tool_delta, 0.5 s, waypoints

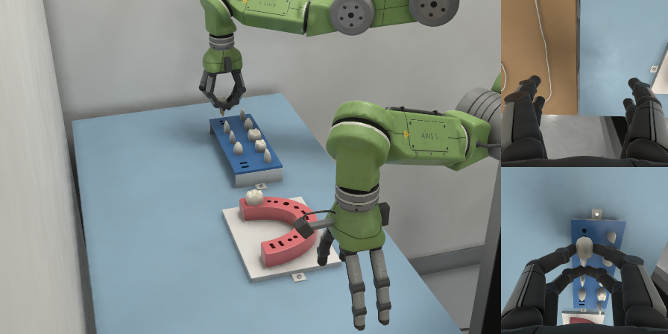R -81 749 1590, -1 100 0, 95 1 32, 19, tips 18 -17 146, 18 18 146, -18 6 142, -18 -7 142. L 135 689 821, 0 100 0, -27 0 96, 126, tips 18 74 147, 18 -74 147, -18 -74 147, -18 74 147. Base. Camera 1677, -1 51 86, 100 2 0

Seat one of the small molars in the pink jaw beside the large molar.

R348504476500499451485t500512495i500483494m500495498r500505498 L500499500500500500500 B500500500
